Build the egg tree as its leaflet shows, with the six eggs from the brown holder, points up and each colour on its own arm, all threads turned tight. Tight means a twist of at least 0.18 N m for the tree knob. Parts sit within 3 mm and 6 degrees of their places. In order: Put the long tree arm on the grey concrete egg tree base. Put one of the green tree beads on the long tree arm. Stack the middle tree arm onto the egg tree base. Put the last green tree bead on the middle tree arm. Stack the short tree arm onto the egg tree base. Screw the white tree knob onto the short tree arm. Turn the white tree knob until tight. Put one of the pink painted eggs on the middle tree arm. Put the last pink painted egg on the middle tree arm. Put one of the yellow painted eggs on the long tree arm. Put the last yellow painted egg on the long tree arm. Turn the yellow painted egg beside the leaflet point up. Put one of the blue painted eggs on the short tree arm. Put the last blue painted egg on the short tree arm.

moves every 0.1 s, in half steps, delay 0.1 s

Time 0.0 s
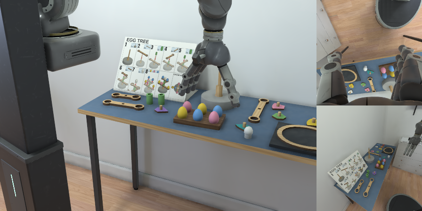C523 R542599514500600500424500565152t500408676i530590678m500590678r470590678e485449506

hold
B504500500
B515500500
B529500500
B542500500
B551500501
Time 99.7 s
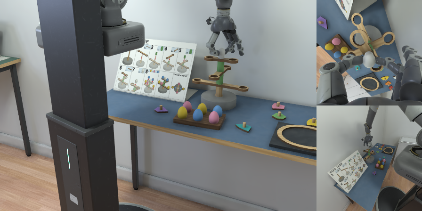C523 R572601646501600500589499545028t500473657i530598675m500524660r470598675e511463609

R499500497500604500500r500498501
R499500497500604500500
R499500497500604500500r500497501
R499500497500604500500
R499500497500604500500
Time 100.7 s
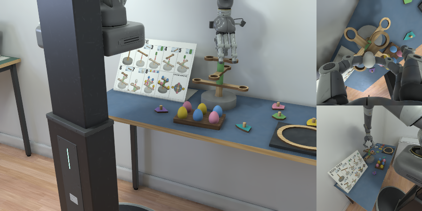C523 R572601645499600499502499400028t500473657i530595677m500524660r470595676e497472628

R500500500498604499500
R500500500500604500500
R500500500500604500500
R500500500500604500500
R500500500500604500500
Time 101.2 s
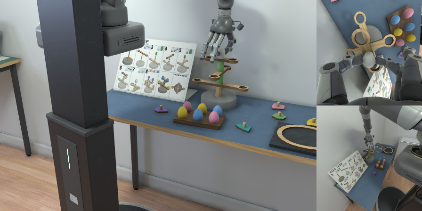C523 R572601645498600500417499444028t500473657i530595677m500524660r470595676e489481637

R500500500500602500500
R503500499500588500500
R503500499500566500500
R503500499498536499500
hold
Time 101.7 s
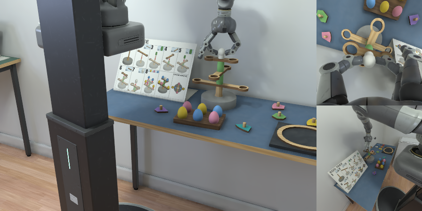C523 R572602646499600501402499521028t500473657i530595677m500524660r470595676e484490643

R501498498500500500500
hold
R503500499t500506498m500490496
Rt500502499m500496499
Rt500499500m500501500
Rt500498500m500502500
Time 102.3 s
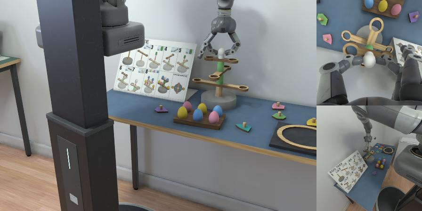C523 R572601646499600501403499523029t500473658i530595677m500525660r470595676e483491643

R500500500500494500500t500496500m500502500
R500500500500472500500t500495501m500503500
R501500498500446500500t500497500
R501500498500422500500i500504498r500504498
R498500499500404500500i500516491r500516492
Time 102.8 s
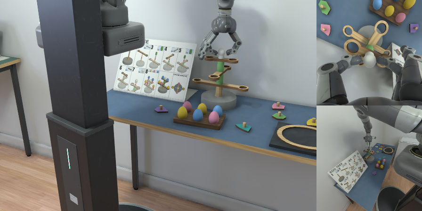C523 R573601645499600501400499494037t500468658i530595677m500529661r470595676e485488642

R498500499500396500500i500522486r500517491
R499500502500396500500i500521486r500516490
R502498501500396500500i500514490r500513490
R500498500500396500500i500508494r500512490
R498500499500396500500i500505496r500509493
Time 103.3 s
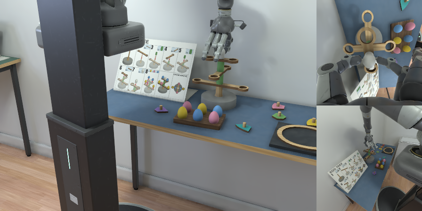C523 R572601645499600500451499413038t500468657i530620661m500529661r470617663e491478634

R500500500500396500500r500506496
R500500500500396500500i500502498
R500500500500396500500
R500500500500396500500i500501499
R500498500500396500500r500501499
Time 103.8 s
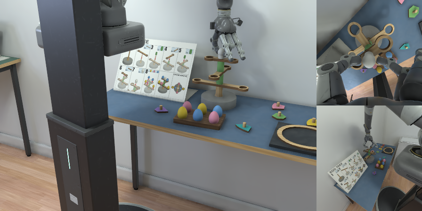C523 R572602646500600499548499412038t500468657i530624657m500529661r470624658e498470625

R500500500500396500500
R500500500500396500500
R499500497499396502500r500502498
R500498500500396500500
R500500500500398500500
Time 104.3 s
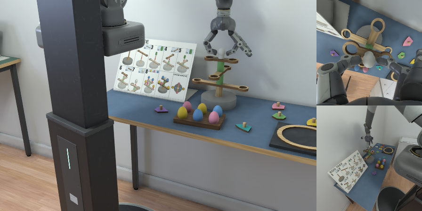C523 R572602645501600499600499494038t500468657i530625657m500529661r470623659e506465616

R500500500500398500500
R498500499499396502500
R499500497500396500500
R500500500500396500500r500503497
R500500500500396500500
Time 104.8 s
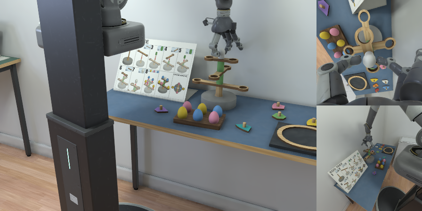C523 R572602645502600501559499581038t500468657i530625657m500529661r470623659e513463606

R500500500499396502500
R500500500499396502500
R500500500500396500500e522502472
R500500500502396501500
R498500499502398501500
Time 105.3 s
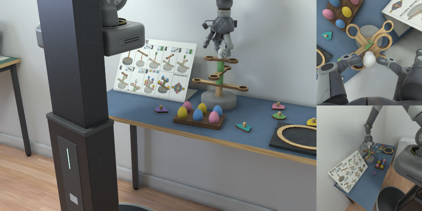C523 R572601646500600501463499593038t500468657i530625657m500529661r470622659e521463597

R501500498500398500500
R500500500500396500500
R499500502500398500500
R500500500500414500500
R501500498500434500500
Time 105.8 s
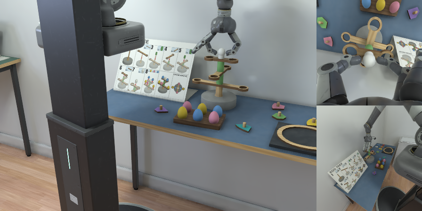C523 R572601646499600501402499521038t500468657i530625657m500529661r470622659e527465588

R500500500500464500500
hold
R499500502500500500500
hold
Rt500505500m500495499r500502498
Rm500494499
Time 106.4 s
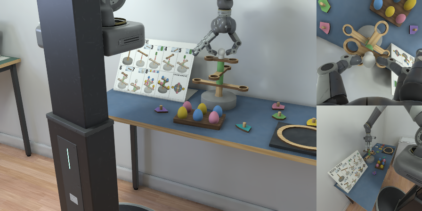C523 R572602646499600501400499498038t500468657i530625657m500529661r470622659e529466586

hold
Rt500499500m500499500
Rt500501499i500498502m500496498r500502498
Rt500504498i500493506m500490496r500498501
R500500500500504500500t500507497i500493506m500486494r500495504
R500498500500528500500t500507497i500492506m500488494r500493505
